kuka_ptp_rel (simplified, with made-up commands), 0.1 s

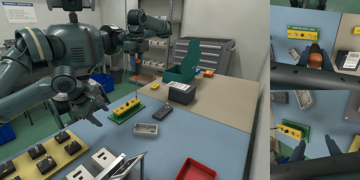R joints 39 50 -37 123 -95 88 36, 377 -142 82, 2 50 -87, 37 -81 -45, 56. L joints 102 34 -79 117 -73 100 -102, 351 93 210, -1 0 -100, 13 99 0, 29. Torso joints 345. Base. Camera 775 -405 413, -59 68 -43, 76 65 -1

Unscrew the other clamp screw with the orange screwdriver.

L: PTP_REL {A1 -0.64, A2 0.21, A3 0.63, A4 0.26, A5 -0.30, A6 0.07, A7 -4.76}
L: GRIP(0.0)
